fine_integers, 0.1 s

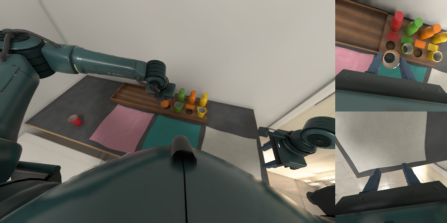R 274 -360 76, 1 -2 -100, 98 -19 2, 56. L 489 61 147, 43 -6 -90, -16 -99 0, 44. Base. Head 6 52. Camera 105 8 529, 62 6 -78, 10 -99 0
27398,-35988,7593,24067,19796,-61,5593,48946,6077,14653,30243,-2410,6841,4354,0,0,0,1006,9010

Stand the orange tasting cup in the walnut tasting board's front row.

27388,-35981,7587,24074,19798,-53,5593,49307,1658,14761,29991,-3093,6807,4147,3,-3,-1,1004,9008
